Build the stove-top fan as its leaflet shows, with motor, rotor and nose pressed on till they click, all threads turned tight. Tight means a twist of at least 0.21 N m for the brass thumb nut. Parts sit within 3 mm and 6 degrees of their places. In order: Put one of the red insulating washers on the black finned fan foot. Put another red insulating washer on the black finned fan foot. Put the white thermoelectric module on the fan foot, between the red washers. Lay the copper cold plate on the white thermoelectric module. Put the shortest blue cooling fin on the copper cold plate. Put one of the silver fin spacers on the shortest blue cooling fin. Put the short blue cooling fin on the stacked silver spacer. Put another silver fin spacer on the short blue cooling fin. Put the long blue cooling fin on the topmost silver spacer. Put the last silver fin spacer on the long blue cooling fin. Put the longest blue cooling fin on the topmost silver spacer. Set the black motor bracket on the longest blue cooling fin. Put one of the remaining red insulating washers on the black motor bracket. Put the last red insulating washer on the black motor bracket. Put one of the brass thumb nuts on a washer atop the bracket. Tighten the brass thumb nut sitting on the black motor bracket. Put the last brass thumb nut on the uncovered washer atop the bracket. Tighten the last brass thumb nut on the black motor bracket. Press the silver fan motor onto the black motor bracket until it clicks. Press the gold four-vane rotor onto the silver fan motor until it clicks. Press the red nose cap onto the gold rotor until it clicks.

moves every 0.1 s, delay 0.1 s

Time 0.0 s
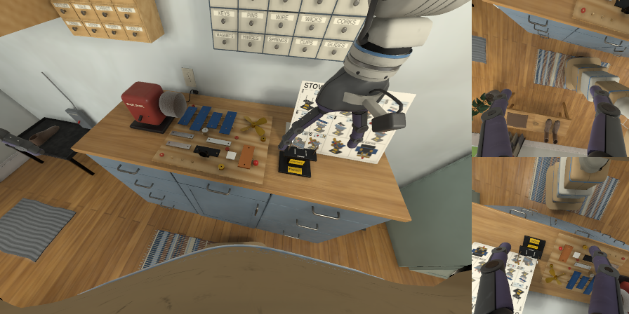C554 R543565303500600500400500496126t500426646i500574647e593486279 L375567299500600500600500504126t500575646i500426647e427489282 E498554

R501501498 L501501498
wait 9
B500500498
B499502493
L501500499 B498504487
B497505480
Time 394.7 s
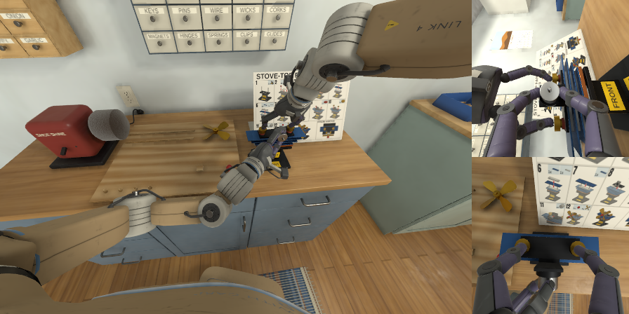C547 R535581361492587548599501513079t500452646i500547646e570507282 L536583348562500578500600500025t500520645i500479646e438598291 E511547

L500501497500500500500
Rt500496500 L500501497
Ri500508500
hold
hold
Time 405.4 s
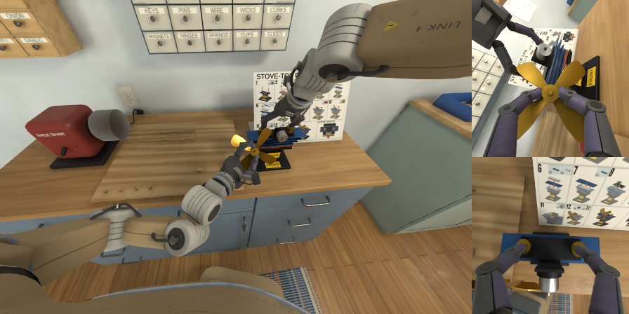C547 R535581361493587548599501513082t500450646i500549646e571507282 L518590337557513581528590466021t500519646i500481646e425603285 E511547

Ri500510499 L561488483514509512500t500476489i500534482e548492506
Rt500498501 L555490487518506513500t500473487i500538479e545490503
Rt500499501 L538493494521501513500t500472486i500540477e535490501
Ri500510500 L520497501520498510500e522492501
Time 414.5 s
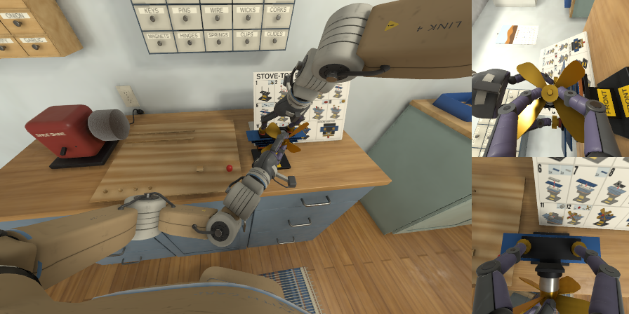C547 R535581361492587548599502513081t500451646i500549646e571507282 L537583342558495581509600500021t500519645i500481646e444598290 E511547

Lt500504500i500496500
Ri500491501 Lt500507500i500494499
Li500494499
Li500494500
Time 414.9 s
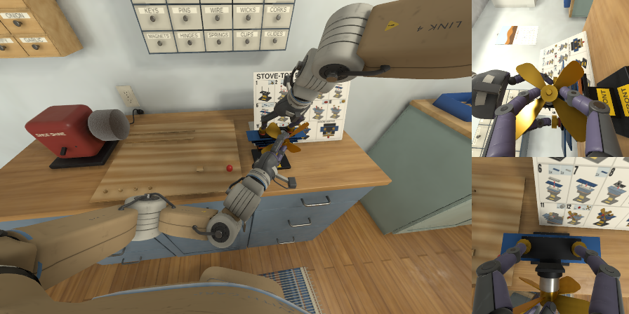C547 R535581361492587548599502513081t500451646i500549646e571507282 L537584341558495581508600501030t500523645i500476646e444599289 E511547

hold
L500501499t500501501i500500501
L501501497
Rt500511500 L501500492i500502500
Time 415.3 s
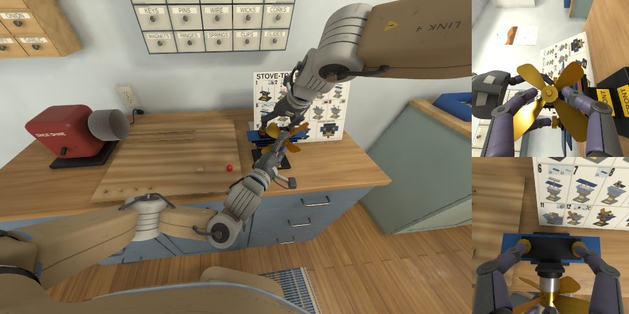C547 R535581361492587548599502513081t500451646i500548646e571507282 L537584341558495581508600501040t500528646i500471647e444599289 E511547

L501500488
L501501486501501499500
L501502486502503498500
L498504486503507495500
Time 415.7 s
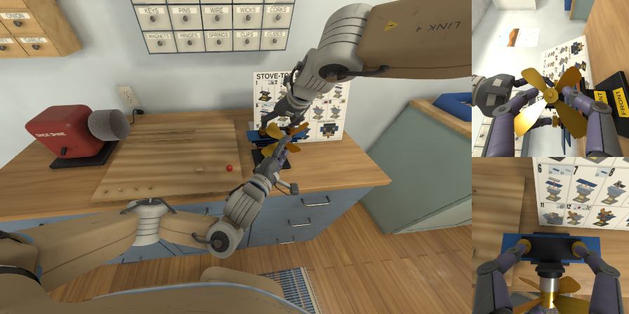C547 R535581361492587548599502513081t500451646i500548646e570507282 L538583336559493580509600502038t500528646i500473647e445600287 E511547

L493507486504512491500
Ri500491501 L481514494498518487500e449491516
L468521506489522486500
L457525515479524489500
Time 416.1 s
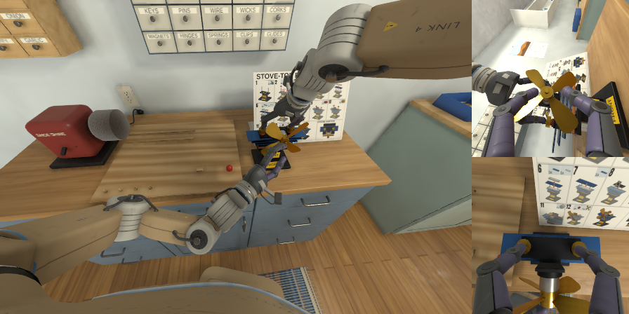C547 R535581361492587548599502513081t500451646i500548646e570507282 L534586332570484570521598501038t500528646i500473647e432600290 E511547

Ri500490501 L448528519473524492500
L444527519469520498500e429450510
L443526519467517504500e439445506
L442524517465512511500e449443501
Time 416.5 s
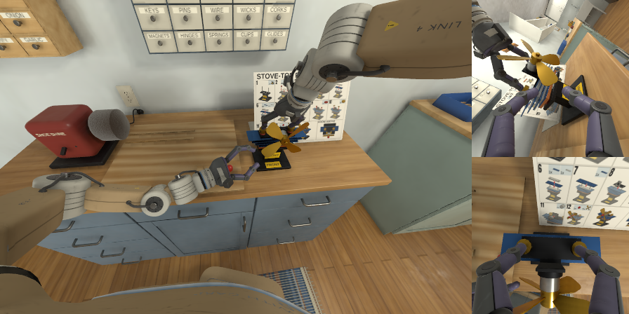C547 R535581361493587548599502513081t500452646i500549646e571507282 L511599339589500546524584452038t500528646i500473647e401585295 E511547

L443522515464508516500e461445499
L448519513462504518500
L459517510462501518500
Rt500511501 L472514509462497516500
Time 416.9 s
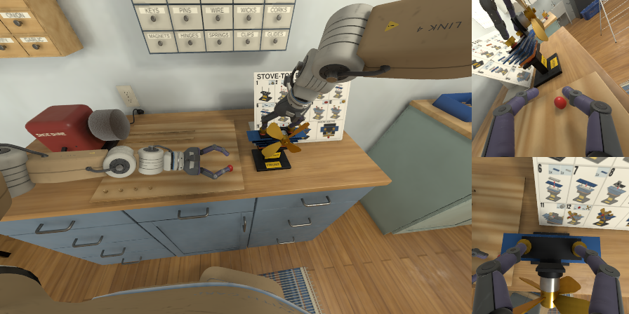C547 R536581361493587548599501513081t500452646i500549647e571507282 L488609344588539526504549413038t500528646i500473647e384564295 E511547

Ri500489502 L486510507465493512500
L496507504472492509500
Ri500489501 L501504502481494506500
Rt500511500 L502502501490497503500
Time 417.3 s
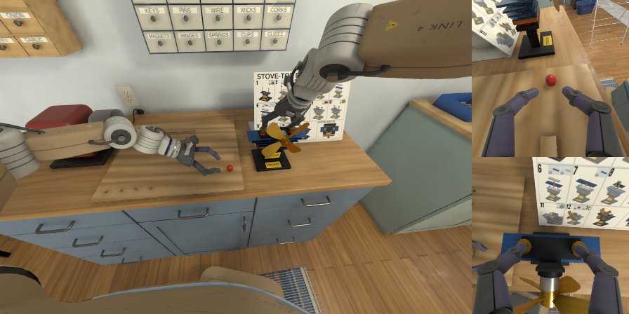C547 R536581361493587548599501512080t500451646i500548647e571506282 L482613346580559510508506401038t500528646i500473647e387556300 E511547

hold
Ri500489500
hold
hold
hold
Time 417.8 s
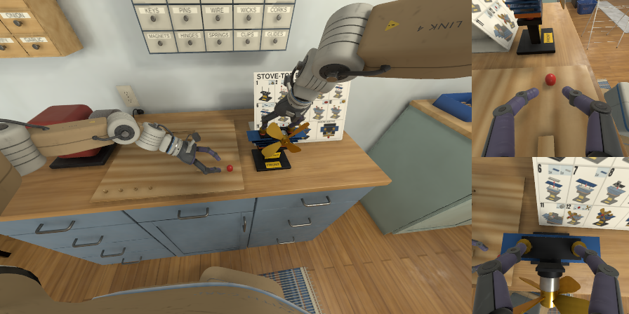C547 R536581361493587548599501513080t500451646i500548647e571506282 L482614346579561508510500400038t500528646i500473647e389555302 E511547

L508501500
L515502501
L520506501500499501500e513500509
L521511501e515502509
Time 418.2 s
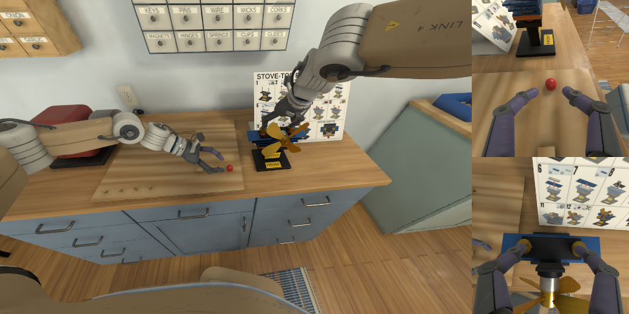C547 R536581361493587548599502513080t500451646i500548647e571506282 L486614347578561508510500400038t500528646i500473647e391556303 E511547

Ri500489500 L516513501
L510513500
Rt500511499 L505510500
L503507500
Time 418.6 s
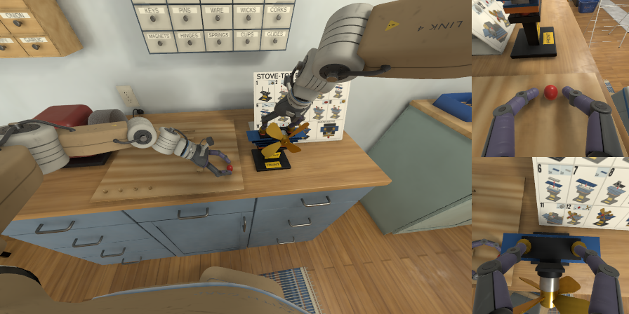C547 R535581361493587548599502513080t500451646i500548647e571506282 L492619347578562508510500401038t500528646i500473647e397558306 E511547

Ri500488500 L502504499
hold
Rt500511500
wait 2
Lt500495500i500505500
Rt500511501
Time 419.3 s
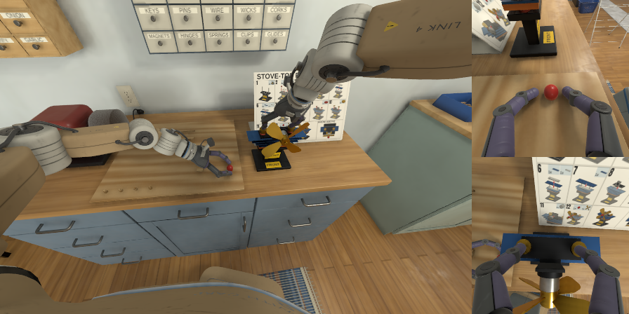C547 R536581361493587548599501512081t500451645i500548646e571507282 L492620347578562508510500401038t500527646i500473647e398559306 E511547

Lt500495500i500505500
Lt500494500i500505500
Rt500512501 Li500505500
Lt500494499i500505500
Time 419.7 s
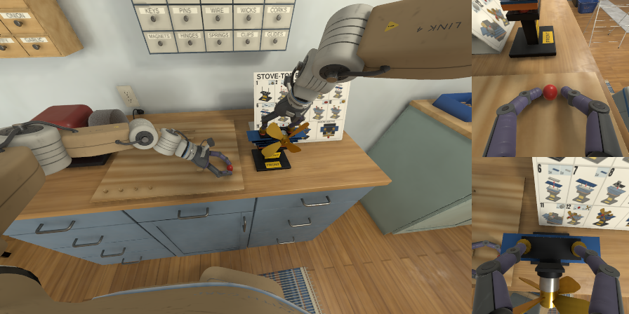C547 R536581361493587548599502513080t500451646i500548646e571507282 L492620347578562508510500401030t500525647i500479647e397559307 E511547

Lt500493499i500505500
Rt500512500 Lt500493499i500505500
Lt500493499i500505500
Lt500493499i500501500
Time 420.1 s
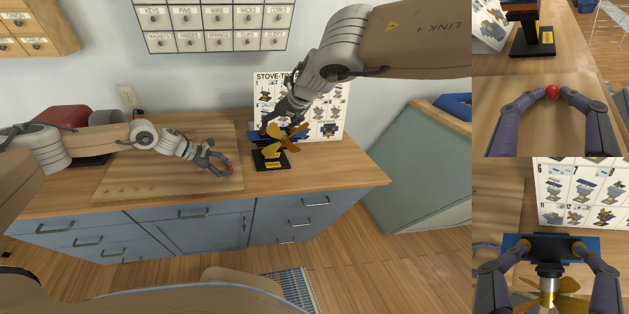C547 R536581361492587548599502513080t500451646i500548646e571507282 L492620347578562508510500401023t500524647i500484647e397559307 E511547

Lt500495498i500505498
Lt500491497i500509496
Lt500488496i500513495
hold
hold
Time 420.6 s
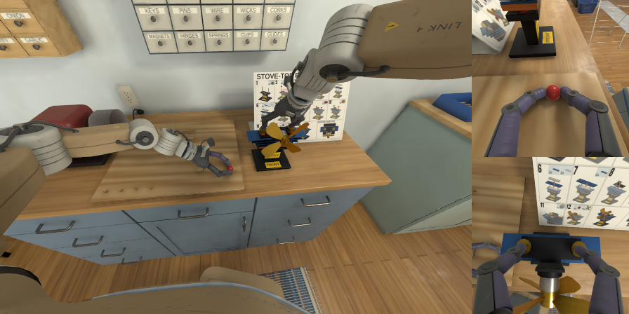C547 R535581361492587548599502513080t500451646i500548646e571507282 L492620347578562508510500401021t500523647i500486646e398559307 E511547

Li500510496
Ri500487501 L501501501
L501496501
L501489500501500501500
L501483499502501502500t500493498i500508497
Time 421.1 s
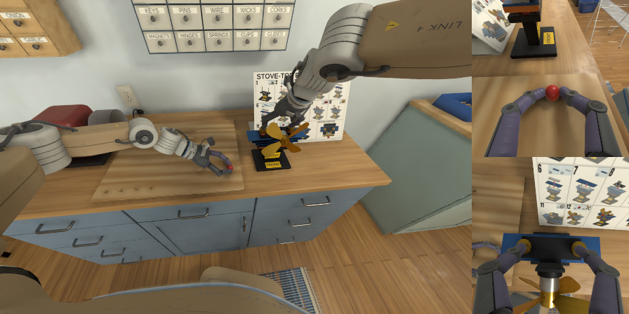C547 R535581361492587548599502513080t500451646i500548647e571507282 L492619347578562508511500401020t500522646i500485646e397559307 E511547

Ri500487500 L500474496506501503500t500496499i500505499
Rt500512499 L500461492513502503500i500506498
L502465485523502500500e480485490
L505486478533501495500i500507497e473507480
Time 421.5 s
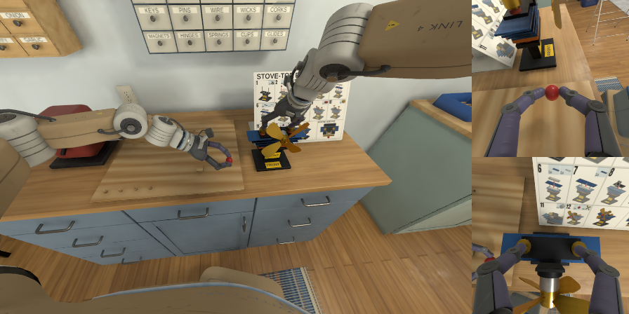C547 R535581361493587548599501513080t500451646i500548646e571506282 L492604345576563517508516402021t500522646i500484647e394553306 E511547

Rt500512500 L515497473539500492500t500494498i500509497e480528480
L530495472541500492500t500493498i500510497
L544490474539499495500t500492497i500511496
L553486477535498498500i500512495
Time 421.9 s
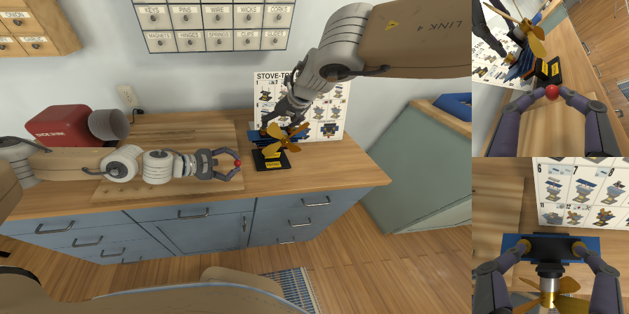C547 R536581361493587548599501512080t500451646i500548646e571506282 L502600335581537545511566426020t500521646i500485647e388562299 E511547

L557483479531497501500t500491497i500513495e559557501
L558482481527497503500e570550498
L561481484526496504500e581544493
Rt500513501 L561481488526495505500e585532489
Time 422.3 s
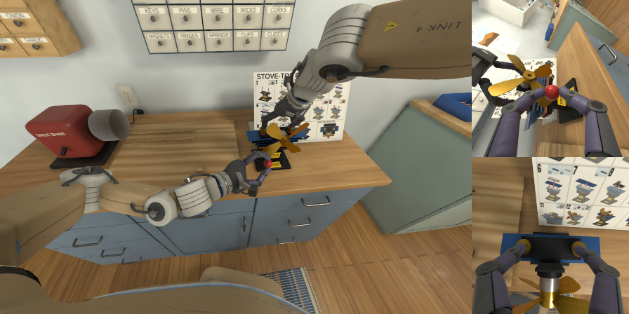C547 R536581361493587548599501512080t500451646i500548646e571507282 L523592328580518558511590457020t500521646i500485646e411585300 E511547

L553483496525493507500e576517488
L538487506524492508500e558505490
Ri500487501 L521493511518493507500e535499495
L508497511510496504500e516497500
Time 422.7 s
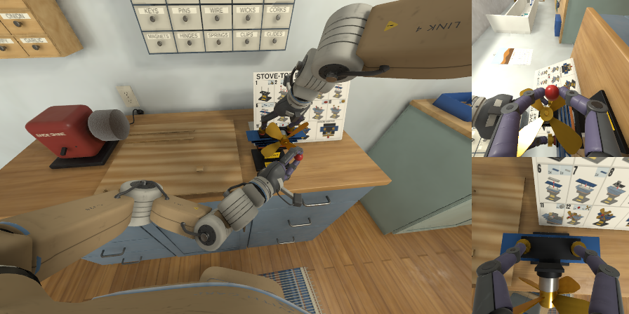C547 R535581361492587548599502513080t500451646i500548646e570507282 L545584328573502569502600495020t500521646i500485646e440593296 E511547

Rt500514500 L501500507503498501500t500492498i500511496e504497502
L500501504t500495499i500507498
Lt500496499i500506498
hold
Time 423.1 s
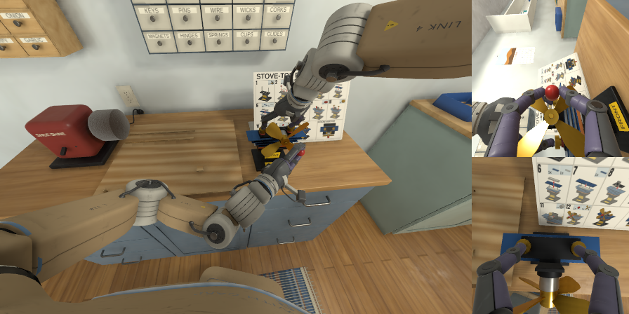C547 R535581361493587548599501513080t500451646i500548647e570507282 L546583331571500571500600500020t500522646i500485647e444592296 E511547

Ri500488500
hold
Rt500514499
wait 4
Rt500514500
hold
hold
L492500500
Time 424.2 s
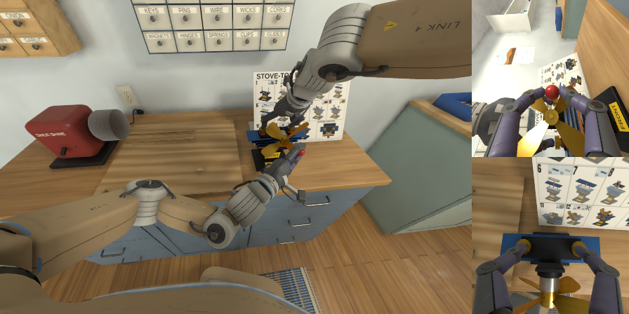C547 R535581361493587548599501512080t500451646i500548647e570507282 L546583331570500571500600500021t500522646i500485647e444592296 E511547

L483500502
L479499506500501499500
L482499510
L489500510
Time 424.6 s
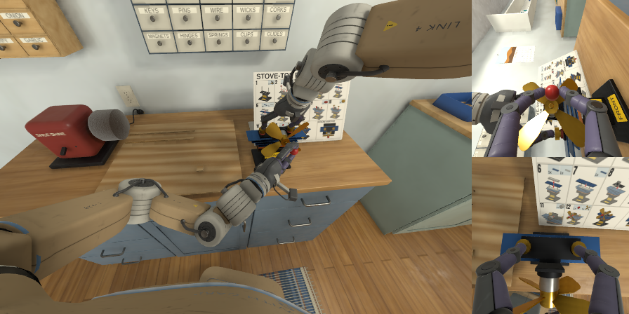C547 R535581361493587548599501512080t500451646i500548646e570507282 L540583332571500571500600500021t500522646i500485647e438592297 E511547

L496501507
L499501506
L500501504
L500501503
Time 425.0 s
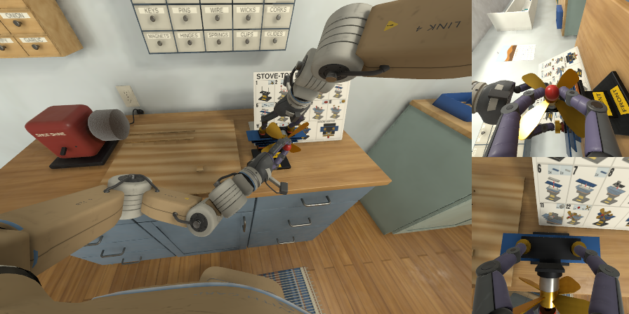C547 R535581361493587548599501513080t500451646i500548646e570507282 L537583335571500570501600500021t500522646i500485647e434591299 E511547

L500501503
hold
L501501500
Rt500514501
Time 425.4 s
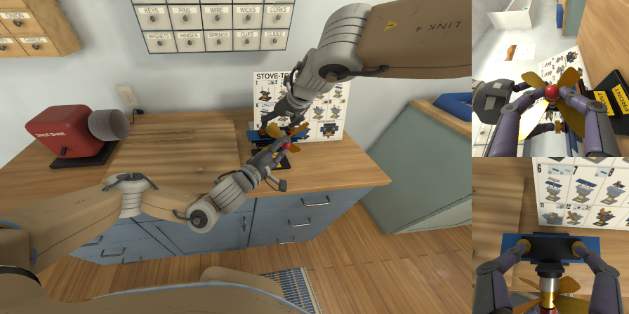C547 R535581361493587548599501512080t500451646i500548646e570507282 L537583337571499570501600500021t500522646i500484647e433590300 E511547

hold
Rt500513501
Rt500513500
hold
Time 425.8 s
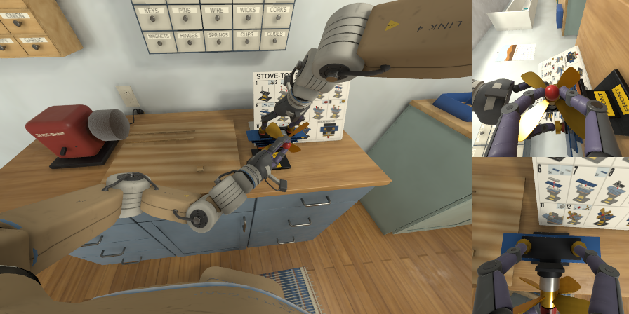C547 R535581361492587548599502513080t500452647i500548646e571507282 L537583337571499570500600500021t500522646i500484647e433590300 E511547

hold
L500501500t500493498i500511496
Rt500512500 L500501501t500489496i500516493
L500501501i500517493
L500501501t500489496i500517493
Ri500488501
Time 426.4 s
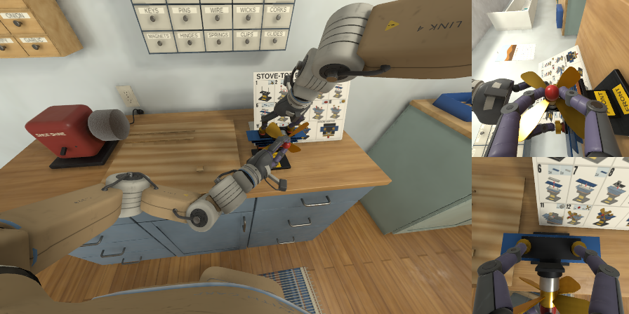C547 R535581361492587548599502513080t500452646i500548646e571507282 L537583338571499570500600500019t500521646i500485646e433590300 E511547

L500501501
L500501502e499494505
Rt500511500 L499501504t500488496i500519492
Rt500511499 L499501506t500486495i500522490
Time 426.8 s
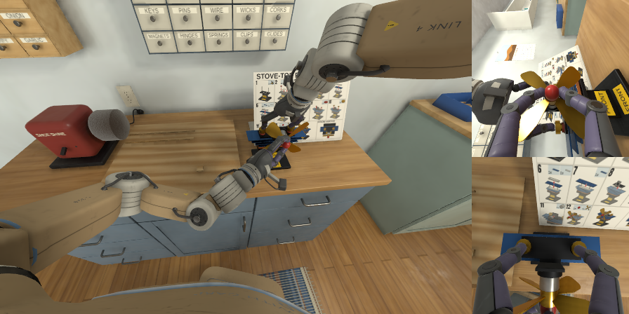C547 R535581361492587548599502513080t500452646i500548647e571507282 L537583338571499570501600500019t500521646i500485646e433589301 E511547

L499501506t500483494i500526488
L500501504t500481493i500527486
Rt500511500i500489500 L500501504t500479492i500530484
Lt500477490i500533481
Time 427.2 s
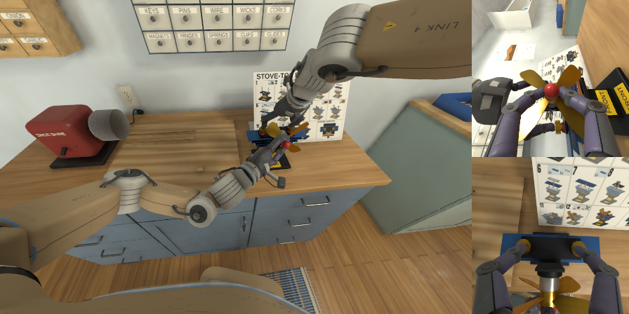C547 R535581361493587548599501512080t500451646i500548647e570507282 L537583340571499570501600500017t500520646i500486646e432588302 E511547

hold
L500501501
L500501499i500532482
hold
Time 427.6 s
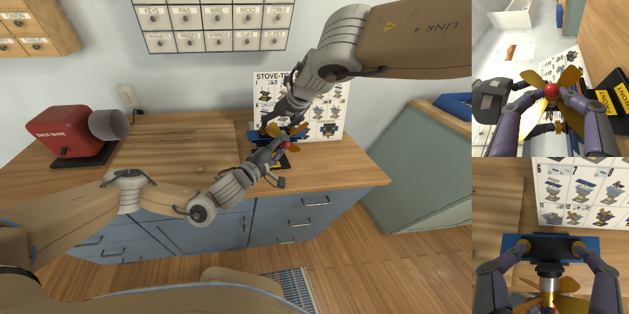C547 R535581361493587548599501512080t500451646i500547647e570507283 L537583340571499570500600500017t500520646i500486646e432588302 E511547

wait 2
Rt500511501
hold
Ri500490501
hold
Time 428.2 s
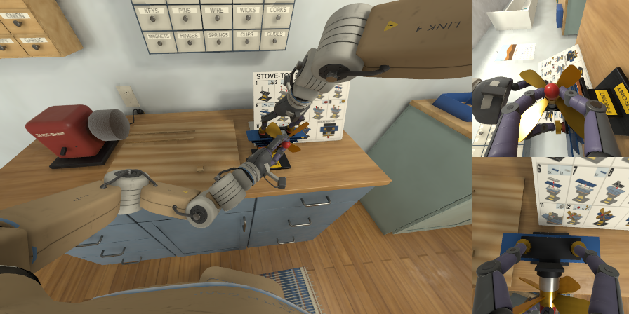C547 R535581361493587548599502512080t500451646i500547646e570507282 L536583339571499570500600500017t500520646i500486646e432588301 E511547

hold
Lt500473487i500538476
Lt500472486i500539475
Ri500491500 L500501502
L500501503
L499501504t500475488i500536478
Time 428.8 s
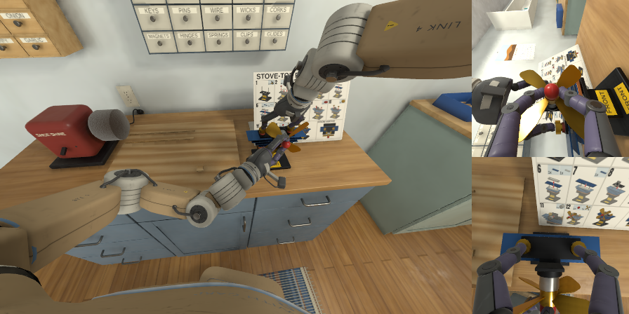C547 R535581361493587548599502512080t500451646i500548647e571507282 L537583340571499570500600500016t500519645i500486645e432588301 E511547

Rt500510500 L499501505t500473486i500539475
L499501506
L499501507
Lt500473487
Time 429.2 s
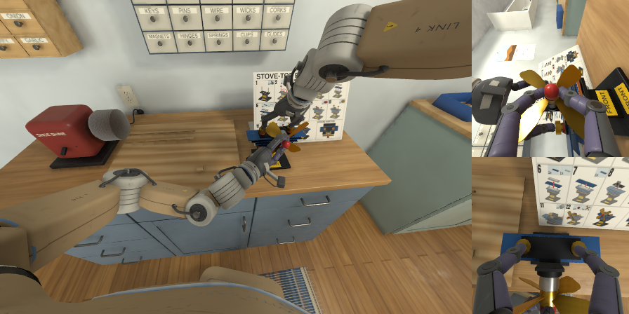C547 R535581361492587548599502513080t500451646i500547647e571507283 L537582340572499570501600500016t500519645i500486645e432588302 E511547

L499501506
L499501504
L500501502
Ri500492501 L500501502
hold
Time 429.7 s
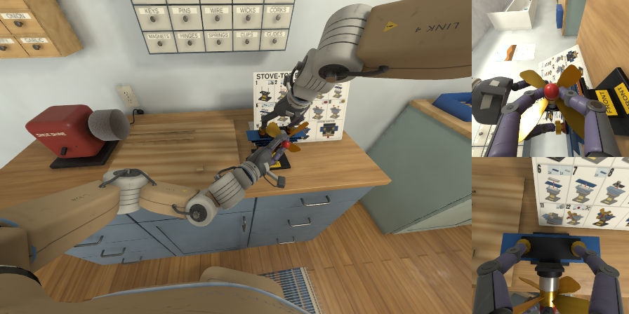C547 R535581361492587548599502512080t500451646i500547646e570507283 L537582340571499570500600500016t500519645i500486645e432588302 E511547

hold
hold
Rt500509500
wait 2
L500501501t500486495i500522490
Lt500501500i500501500
L500501500t500502500i500498500
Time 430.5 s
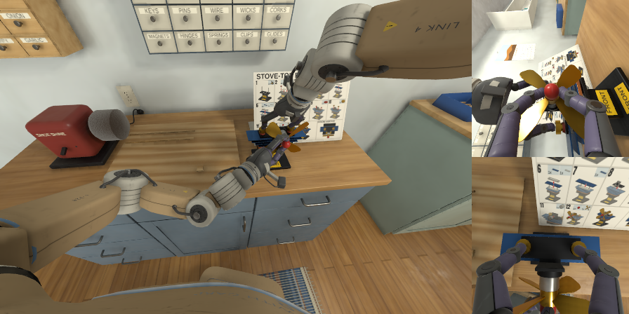C547 R535581361493587548599501512080t500451646i500548647e570507282 L537582340571499570500600500017t500520645i500486646e432588301 E511547

Lt500503500i500496500
Lt500505500i500492500
Rt500509500i500492500 Lt500506500i500491500
Lt500503500
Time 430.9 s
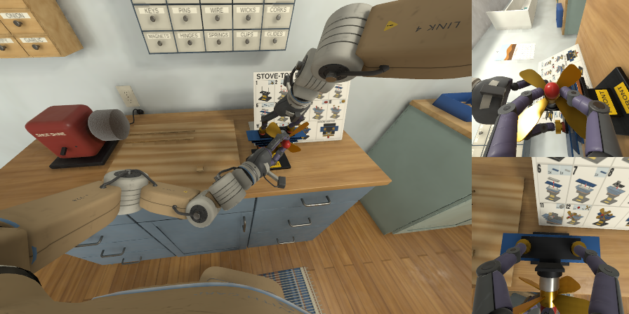C547 R535581361493587548599501512080t500451646i500548647e570507282 L536583340571500570500600500025t500524646i500482646e432589301 E511547

L501501498t500499500i500497500
Ri500493501 L501501497
L501501496i500500501
L501501495
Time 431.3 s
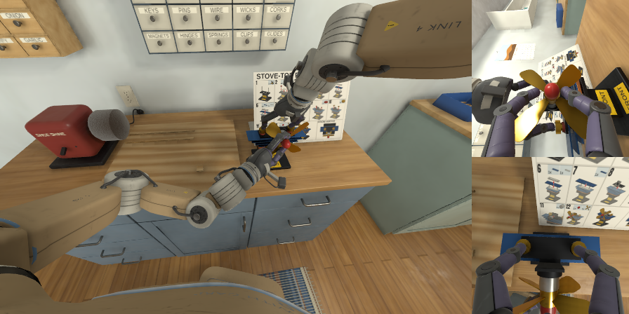C547 R535581361493587548599502512080t500451646i500548646e571507282 L537583339571499570500600500033t500525646i500475646e432589301 E511547

L501501495
Rt500508501
hold
hold
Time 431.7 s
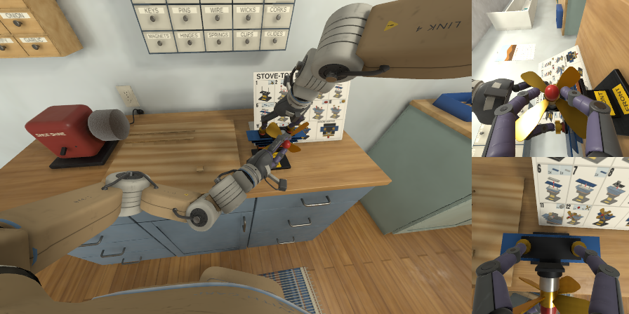C547 R535581361493587548599501512080t500451646i500548646e571507282 L537583338571500570500600500033t500525646i500475647e433589300 E511547

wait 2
Ri500494501 L500502499t500496501i500506500
L501503500
Lt500495500i500506500
L500501499t500494500i500506500
